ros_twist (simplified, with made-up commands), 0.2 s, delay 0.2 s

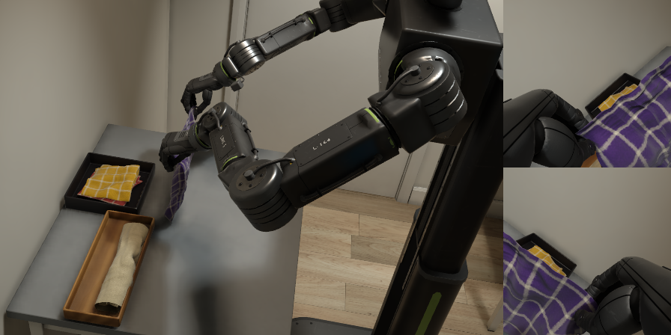R 528 -204 201, 10 15 -98, 99 4 11, 0, tips 13 37 102, 18 47 105, 3 47 103, -11 44 102, -23 45 92. L 526 0 202, 9 -13 -99, -99 9 -11, 0, tips 12 -42 100, 19 -45 105, 4 -45 104, -10 -41 102, -23 -43 92. Base. Camera 286 1093 1111, 5 -78 -63, -98 -15 11

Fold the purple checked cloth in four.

right_twist: {linear: {x: -0.052, y: -0.002, z: -0.041}, angular: {x: -0.01, y: -0.05, z: 0.00}}
right_gripper: {position: 0.000}
right_thumb: {thumb_x: 0.000, thumb_y: 0.000, thumb_z: 0.000}
right_index: {index_x: 0.000, index_y: 0.000, index_z: 0.000}
right_middle: {middle_x: 0.000, middle_y: 0.000, middle_z: 0.000}
right_ring: {ring_x: 0.000, ring_y: 0.000, ring_z: 0.000}
right_little: {little_x: 0.000, little_y: 0.000, little_z: 0.000}
left_twist: {linear: {x: -0.051, y: -0.003, z: -0.041}, angular: {x: -0.02, y: -0.04, z: 0.00}}
left_gripper: {position: 0.000}
left_thumb: {thumb_x: 0.000, thumb_y: 0.000, thumb_z: 0.000}
left_index: {index_x: 0.000, index_y: 0.000, index_z: 0.000}
left_middle: {middle_x: 0.000, middle_y: 0.000, middle_z: 0.000}
left_ring: {ring_x: 0.000, ring_y: 0.000, ring_z: 0.000}
left_little: {little_x: 0.000, little_y: 0.000, little_z: 0.000}
cmd_vel: {linear: {x: 0.000, y: 0.000}, angular: {z: 0.00}}
